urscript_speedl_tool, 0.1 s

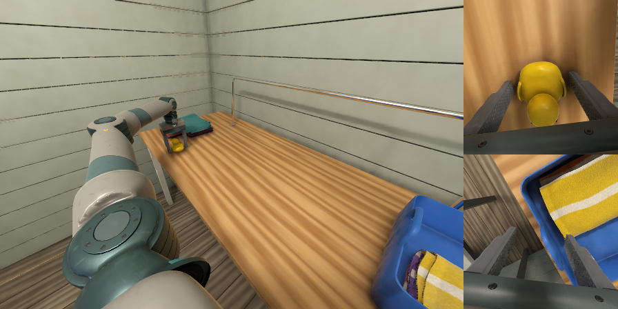R 657 264 -117, 0 100 0, -6 0 100, 80. L -323 487 787, 0 100 0, -77 0 -64, 93. Base. Head 50 34. Camera 507, 0 56 83, 100 0 0

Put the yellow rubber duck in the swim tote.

speedl(in_tool([0.000, 0.000, 0.000, 0.00, 0.00, 0.00]), a=5) # right
rq_move(96) # right
speedl(in_tool([-0.003, -0.001, 0.008, 0.00, 0.00, 0.00]), a=5) # left
rq_move(77) # left
set_base([0.000, 0.000, 0.00])
set_head([0.00, 0.00])
